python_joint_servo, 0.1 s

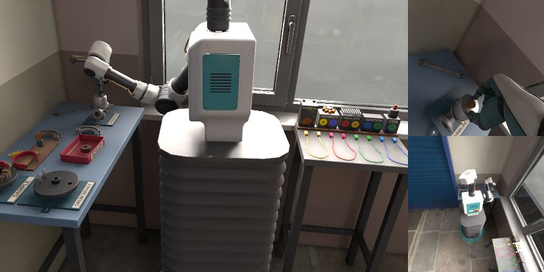R joints 24 26 99 -11 -107 63, 463 -468 131, 0 0 -100, 27 -96 0, 13, tips 12 27 124, 16 67 125, 7 43 68, -10 42 60, -21 40 54. Torso joints 358. Base. Camera 52 1002 727, -2 -88 -47, -100 0 4
arm.servo_j([0.421, 0.450, 1.723, -0.185, -1.872, 1.094])
arm.gripper.move(0.013)
arm.move_thumb(0.012, 0.027, 0.124)
arm.move_index(0.016, 0.067, 0.125)
arm.move_middle(0.007, 0.043, 0.068)
arm.move_ring(-0.010, 0.042, 0.060)
arm.move_little(-0.021, 0.040, 0.054)
torso.move(0.358)
base.move(0.000, 0.000, 0.000)

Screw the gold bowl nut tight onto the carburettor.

arm.servo_j([0.422, 0.450, 1.723, -0.184, -1.871, 1.094])
arm.gripper.move(0.014)
arm.move_thumb(0.014, 0.027, 0.124)
arm.move_middle(0.006, 0.043, 0.073)
arm.move_ring(-0.010, 0.041, 0.061)
arm.move_little(-0.022, 0.039, 0.058)
base.move(0.000, 0.000, 0.001)
